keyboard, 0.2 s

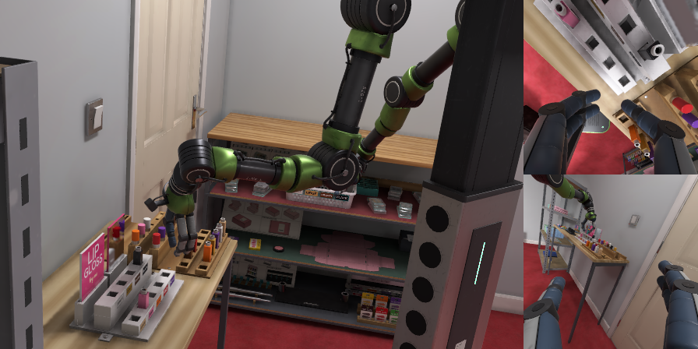R 270 592 1849, -77 -1 -63, -57 -43 70, 126, tips 0 -75 146, 12 74 147, -12 74 147. L -139 593 1237, 2 100 -1, -57 2 82, 29, tips 0 23 145, 12 -23 147, -12 -23 146. Base. Camera 705, 3 31 95, 100 -10 0

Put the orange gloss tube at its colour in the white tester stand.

L> d18 r1 w41 x1
